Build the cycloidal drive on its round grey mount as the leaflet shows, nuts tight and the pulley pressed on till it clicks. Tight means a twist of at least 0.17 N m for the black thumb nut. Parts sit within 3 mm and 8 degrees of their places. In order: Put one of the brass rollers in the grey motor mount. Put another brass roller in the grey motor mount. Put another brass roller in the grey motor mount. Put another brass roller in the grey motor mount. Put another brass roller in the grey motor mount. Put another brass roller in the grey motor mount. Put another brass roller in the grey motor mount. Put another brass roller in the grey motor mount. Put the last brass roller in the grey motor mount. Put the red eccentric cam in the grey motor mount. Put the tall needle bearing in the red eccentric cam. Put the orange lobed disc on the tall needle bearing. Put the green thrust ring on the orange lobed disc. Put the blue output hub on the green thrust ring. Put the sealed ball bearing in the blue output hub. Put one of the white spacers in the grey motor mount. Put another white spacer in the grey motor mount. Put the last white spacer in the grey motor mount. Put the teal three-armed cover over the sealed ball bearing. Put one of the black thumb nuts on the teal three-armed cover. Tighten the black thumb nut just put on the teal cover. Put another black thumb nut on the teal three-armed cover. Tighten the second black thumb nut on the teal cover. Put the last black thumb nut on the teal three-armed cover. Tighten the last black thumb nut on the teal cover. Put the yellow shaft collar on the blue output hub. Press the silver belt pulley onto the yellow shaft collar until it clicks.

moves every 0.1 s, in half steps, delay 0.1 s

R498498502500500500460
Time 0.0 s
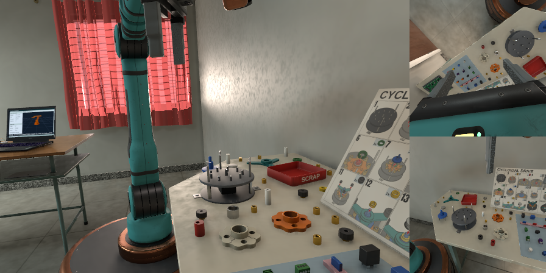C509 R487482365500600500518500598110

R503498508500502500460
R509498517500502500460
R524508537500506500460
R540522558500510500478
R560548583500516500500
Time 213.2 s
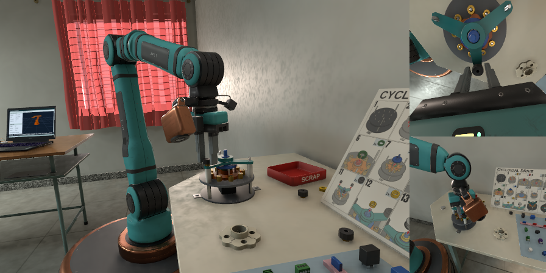C509 R500541413499600500585501447031

R498498502500366498500
R498498502500366500500
R498498502500366500500
R498498500500366500500
R498498500500366498500
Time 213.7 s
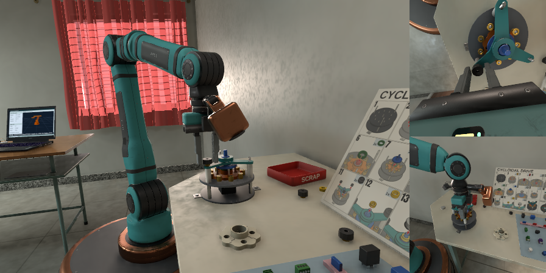C509 R500541413499600500591501541031

R498498500500366498500
R498498500500366500500
R498498500500366500500
R498498500502366500500
R498498502502366500500
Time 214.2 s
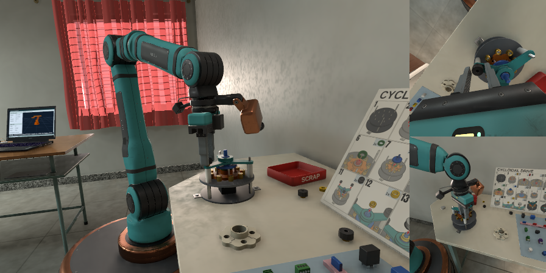C509 R500541413500600499516501599031

R498498502500366500500
R500498502500366500500
R498498500500366500500
R498498500500382500500
R498498500500422500500
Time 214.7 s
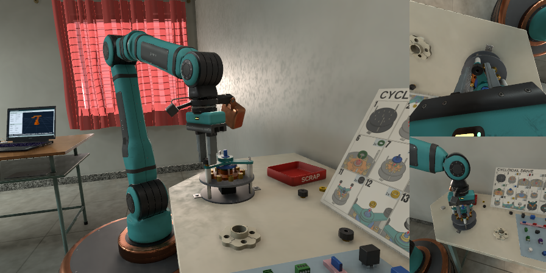C509 R500541413500600500428501569031

hold
R498498500500490502500
hold
hold
R500498502500500500468
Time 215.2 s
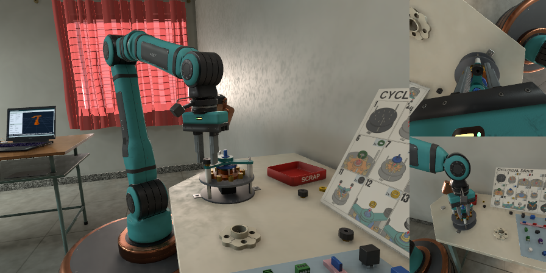C509 R500541413500600500418500557031

hold
hold
R498498502
R498498502500518500500
R498498502500560500500
R498498502500602498500
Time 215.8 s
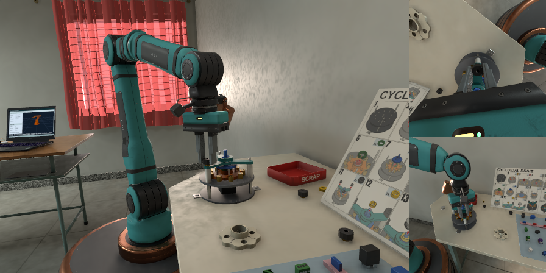C509 R500541413500600500420500560023

R498498502500628498500
R498498502500636498500
R498498502500638498500
R498498502500640498500
R498498502500642498500
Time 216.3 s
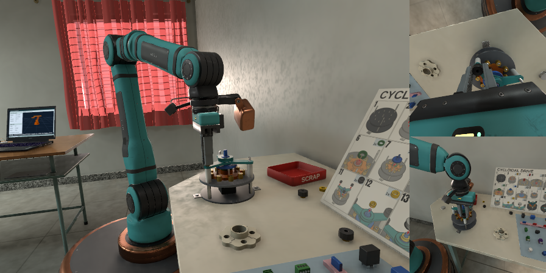C509 R500541413500600500499500600023

R498498502500642498500
R498498502500640500500
R498498502500640500500
R498498502498640500500
R498498502498640500500
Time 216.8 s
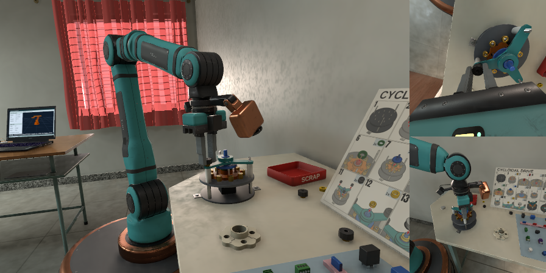C509 R500541413500600500585500553023

R498498502500640500500
R498498502500640500500
R498498502500640500500
R498498502500640500500
R498498502500640500500
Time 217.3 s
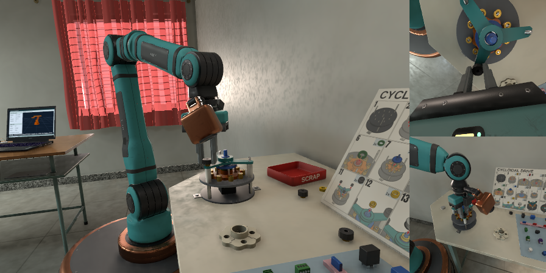C509 R500541413500600500589500455023

R498498502500634500500
R498498502500618500500
R498498502500604500500
R498498502500594500500
R498498502500580500500
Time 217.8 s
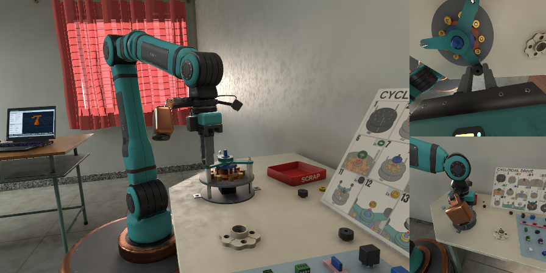C509 R500541413500600500522500402023

R498498502500554500500
hold
hold
hold
hold
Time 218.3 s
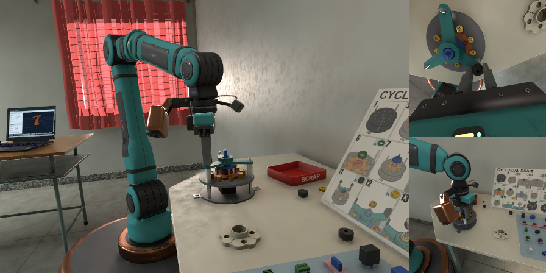C509 R500541413500600500493500400023

R498498502500502500510
R498498502500502500507
hold
hold
hold
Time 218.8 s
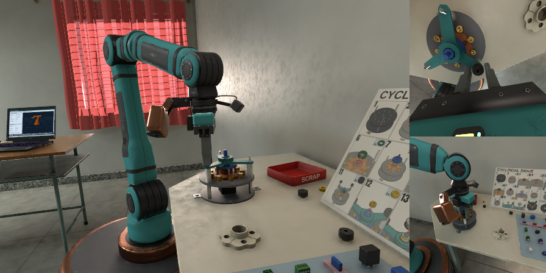C509 R500541413500600500492500400030

hold
R498486502
R500474502500498500500
R508464499500492500500
R521466494500480500500
R546476486500460500500
R574488480500440500513
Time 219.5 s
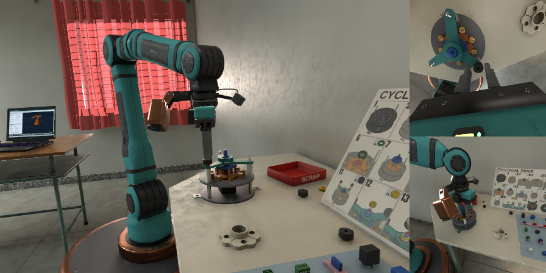C509 R502536412500600500498500400030

R605496473500420500500
R627504471500406500500
R644516476500398498500
R653534483500394498500
R655560493500394498500
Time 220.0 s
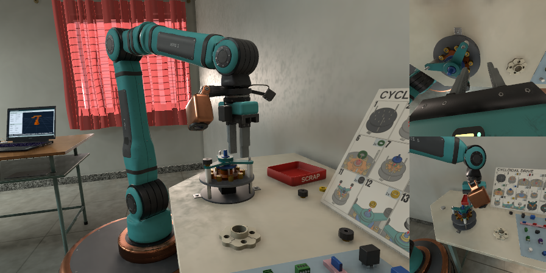C509 R526537407499600500556501417043

R652584501500396498500
R635596510500404498500
R614594516500414498500
R580572515500436498500
R553550514500456498500
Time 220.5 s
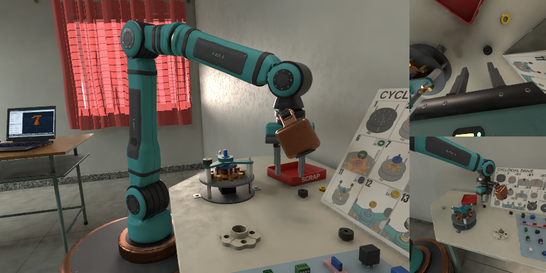C509 R555555408499600500597501474043

R526526508499478496500
R511510506500490498500
hold
hold
hold
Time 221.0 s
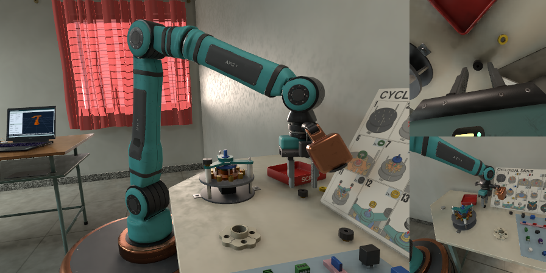C509 R560560409499600500599501489043

R498502500
R498508500
R498516502
R500524502
R500522502
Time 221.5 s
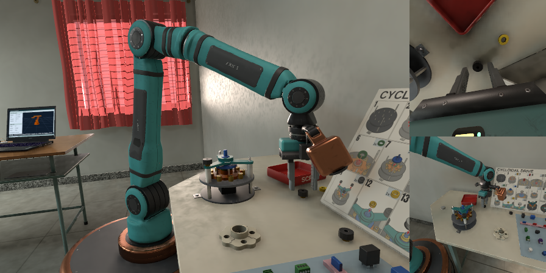C509 R560562409499600500599500488043

R500518500
hold
R498502502
hold
R498498502500500500460
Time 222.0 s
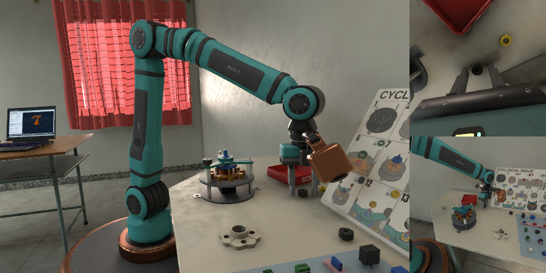C509 R560565409499600500599500488043

R498498502500500500460
R498498502500500500467
hold
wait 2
R498484502500498500500
R494468503500496500500
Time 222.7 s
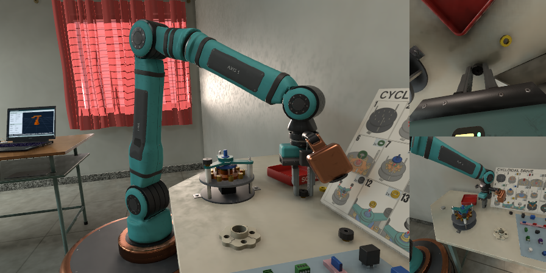C509 R560565409499600500599501488024

R487438508500484500500
R476410516500470500500
R461388525500446500500
R445380533500428500500
R428394544500412500500
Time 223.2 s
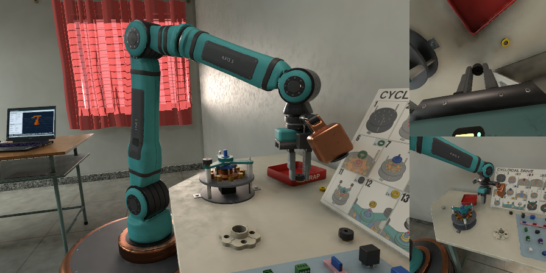C509 R556550411499600500600501509024

R413414553500404500500
R403444561502398500500
R397470564502398500500
R395488566502396500500
R395496566500398500500
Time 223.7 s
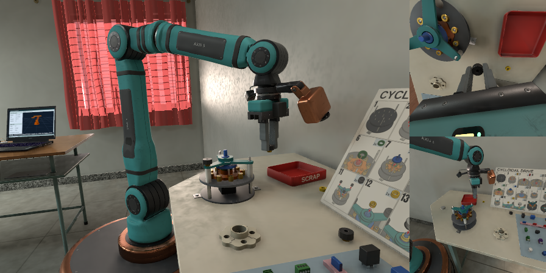C509 R537536423500600500569500572024

R395498566500398500500
R399498561500398502500
R410498555500400502500
R423498547500406502500
R439498536500422500500
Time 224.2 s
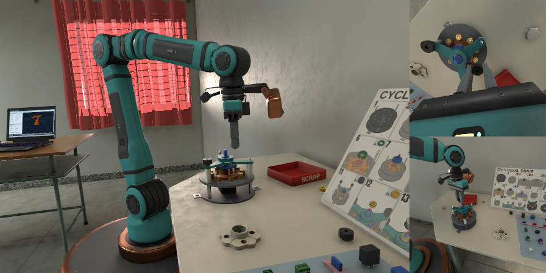C509 R517536435500600499502501600024

R454498528502440500500
R470504517502462500500
R485508509
R494506503500492500500
hold
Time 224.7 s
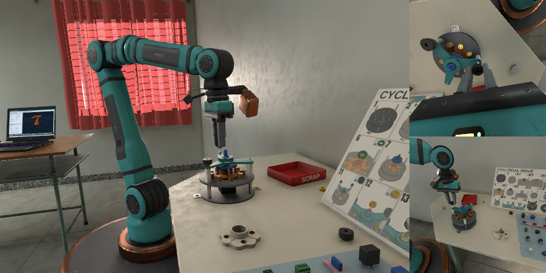C509 R509536440501600500467500595024

hold
hold
R498500500
R498504500
R498508500
R498510502
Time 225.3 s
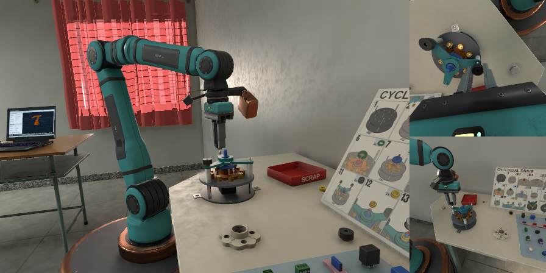C509 R509537440500600500467500594024

R498508502
R498504502
R500502502500500500500
R502502500
R500502500
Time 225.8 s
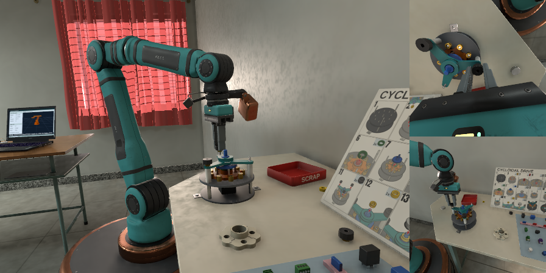C509 R509539440500600500467500594024

R498504500
R496506501
R498508500500500500500
R498506500
hold
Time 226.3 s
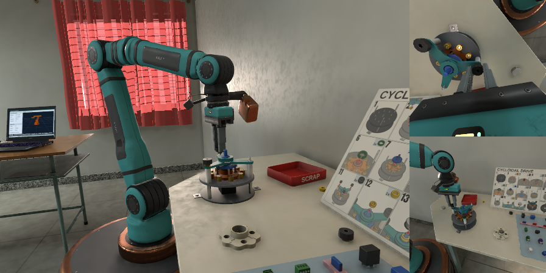C509 R509540440500600500467500594024

hold
R498500502500542500500
R498500502500586500500
R498500502500620500500
R498500502500630500500
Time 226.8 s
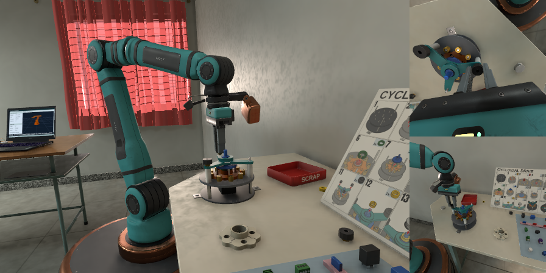C509 R509541440500600500494500600024

R498500502500630500500
R498500502500632500500
R498500502500632500500
R498500502500632500500
R498500502500632500500
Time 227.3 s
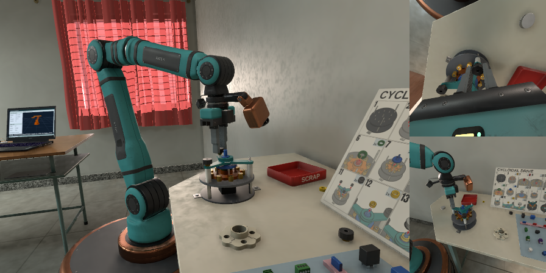C509 R509541440500600500578500563024

R498500502500632500500
R498500502500632500500
R498500502500632500500
R498500502500632500500
R498500502500632500500
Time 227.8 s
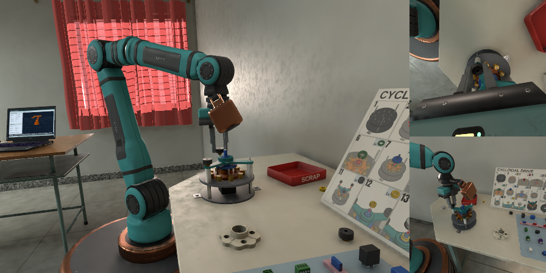C509 R509541440500600500596500473024

R498500502500632500500
R498500502500632500500
R498500502500632500500
R498500502500632500500
R498500502500632500500
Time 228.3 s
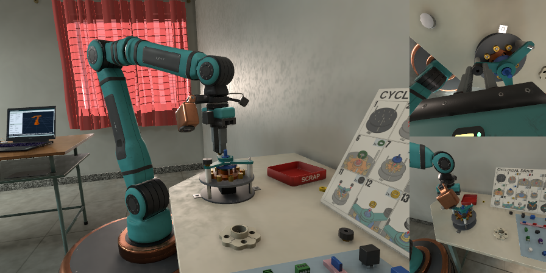C509 R509541440500600500533500406024

R500500502500624500500
R500500502500590500500
hold
hold
hold
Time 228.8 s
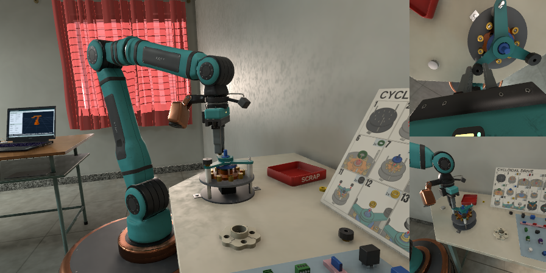C509 R509541440500600500467500406024

hold
R498498500
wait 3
R498498500500500500510
R498498500500500500508
R498498500500498500500
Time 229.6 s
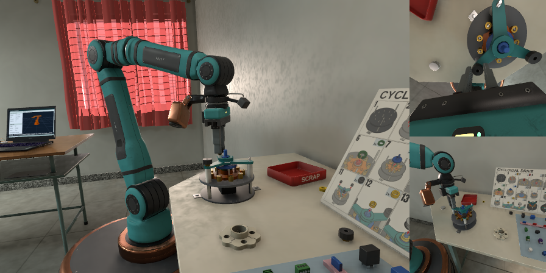C509 R509541440500600500466500406034

R500498502500464500500
R500498502500420500500
R500498502500382500500
R498498500500366500500
R498498500500362498500
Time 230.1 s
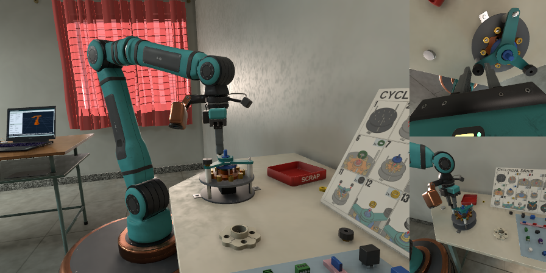C509 R509541440499600500511501401032

R498498500500362498500
R498498500500362498500
R498498500498364500500
R498498500498364500500
R498498500500362500500
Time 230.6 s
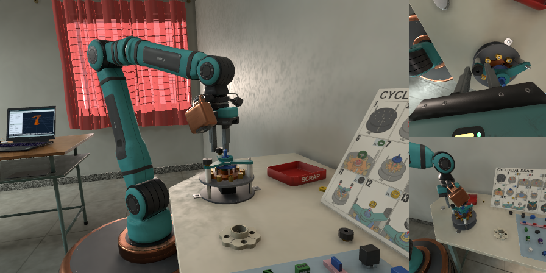C509 R509541440499600500590501456032

R496498501500362498500
R498498500500362498500
R498498500500362498500
R498498500500362500500
R498498500500362500500
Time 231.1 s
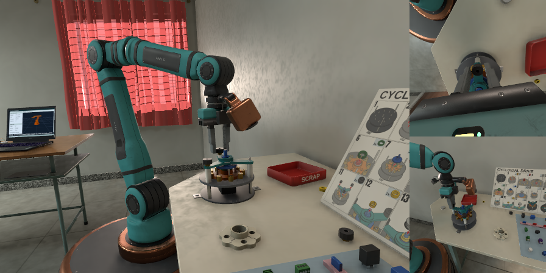C509 R509541440500600500585500553032

R498498500500364500500
R498498500500364500500
R498498500500362500500
R498498500502362500500
R498498500502362500500
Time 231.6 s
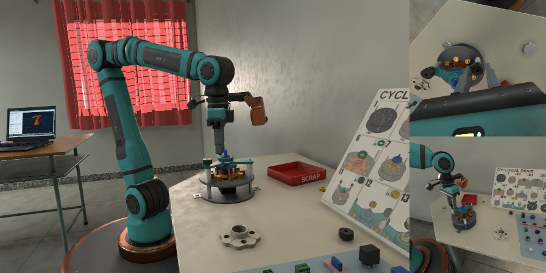C509 R509541440500600499501501600032

R498498500502362500500
R498498500500362500500
R498498502500362500500
R498498502500362500500
R498498500500362500500
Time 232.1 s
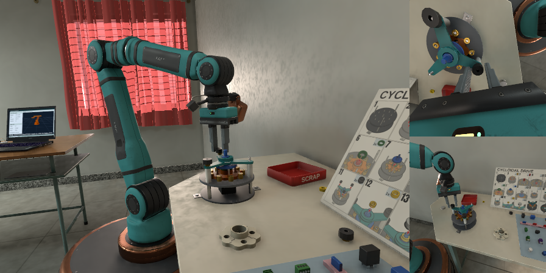C509 R509541440500600500416500554032

R498498500500366502500
R498498500500400502500
R498498500500442502500
hold
hold
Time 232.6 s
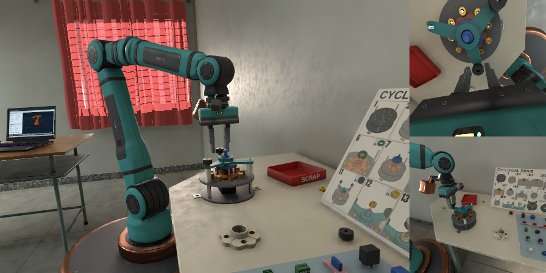C509 R509541440500600500402500482032

hold
R498498500500502500468
hold
hold
hold
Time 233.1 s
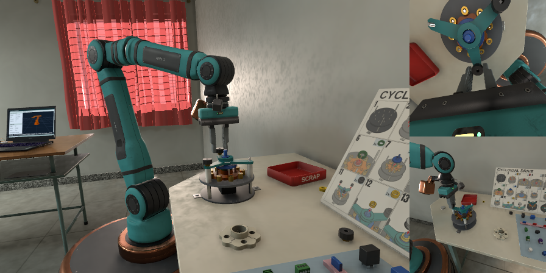C509 R509541440500600500402500482024

R498498500500502498500
R498498500500536498500
R498498500500580498500
R498498500500616500500
R498498500500632500500
R498500500500636498500
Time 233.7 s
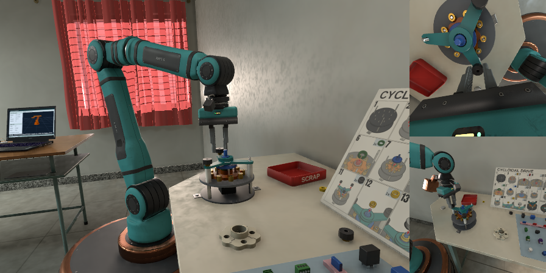C509 R509541440500600500404499527024

R498500500500638498500
R498500500500638500500
R498498500500638500500
R498498502498638500500
R498500502498638500500
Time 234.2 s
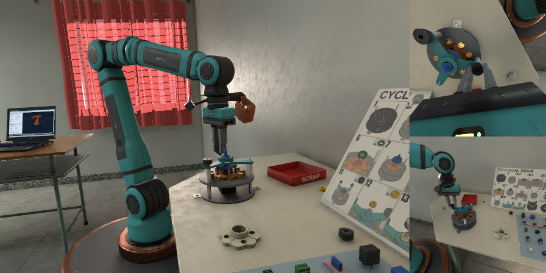C509 R509541440500600500471500596024

R498500502500638500500
R498500502500638500500
R498500502500638500500
R498498502500638500500
R498498502500638500500
